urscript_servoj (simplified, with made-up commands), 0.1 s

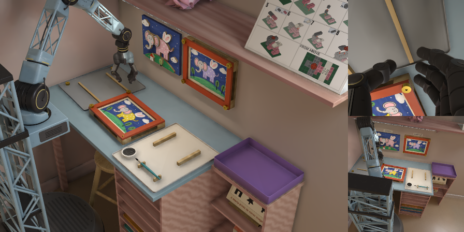R joints -29 39 -15 102 14 41 33, 699 203 93, 0 -1 -100, 90 -44 0, 36, tips 0 -31 176, 30 28 178, 0 28 178, -30 28 178. Torso joints 474. Base. Camera -567 -1776 1482, 52 63 -58, 77 -64 0
servoj([-0.5083, 0.6885, -0.2650, 1.7792, 0.2476, 0.7088, 0.5693])
rq_move(195)
set_thumb([0.000, -0.031, 0.176])
set_index([0.030, 0.028, 0.178])
set_middle([0.000, 0.028, 0.178])
set_ring([-0.030, 0.028, 0.178])
set_torso([0.474])
set_base([0.000, 0.000, 0.0000])

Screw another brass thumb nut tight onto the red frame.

servoj([-0.4712, 0.7075, -0.1679, 1.7189, 0.1566, 0.7312, 0.3168])
rq_move(194)
set_middle([0.000, 0.029, 0.178])
set_base([0.000, 0.000, 0.0002])
